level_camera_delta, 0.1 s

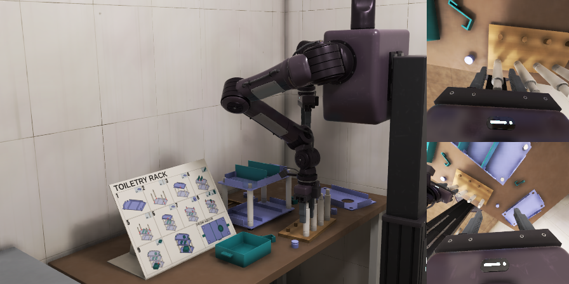R 347 329 1854, 0 100 0, 1 0 100, 72. L 305 603 1599, 0 100 0, 58 0 81, 50. Base. Camera 685, -1 20 98, 100 3 0

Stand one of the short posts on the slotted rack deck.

R500500500 L499499500500500500460 B500500500
